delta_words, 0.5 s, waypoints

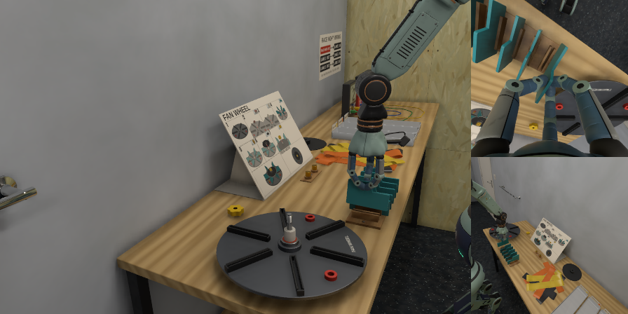R 314 415 890, -1 100 0, -51 0 -86, 0, tips 0 -11 146, 6 4 144, -4 4 146. Base. Camera 529, -2 34 94, 100 6 0

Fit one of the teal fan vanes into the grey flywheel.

R left 84 up 30 near 139 tipnear 1 ccw 23 tipright 2 open 25t500524485i474484478m527483475
